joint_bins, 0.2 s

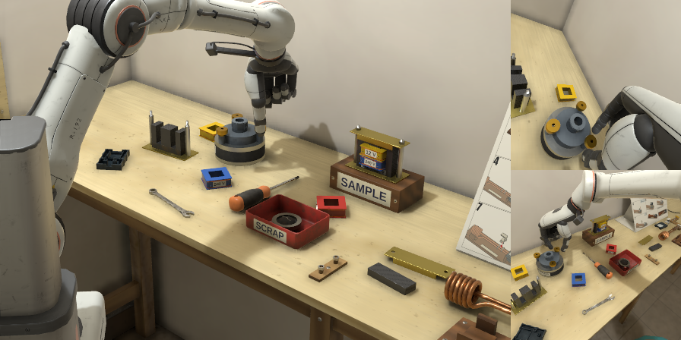R joints 43 31 78 17 51 -67, 643 -422 90, 0 -1 -100, 99 -13 0, 18, tips 21 39 177, 21 94 178, 9 62 104, -14 57 90, -31 56 84. Torso joints 371. Base. Camera -1066 -263 799, 90 -8 -43, -8 -100 1

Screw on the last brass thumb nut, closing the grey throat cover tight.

134 145 101 129 174 64 33 128 128 128 128 128 128 128 128 128 128 128 129 128 128 129 128 128 128 128
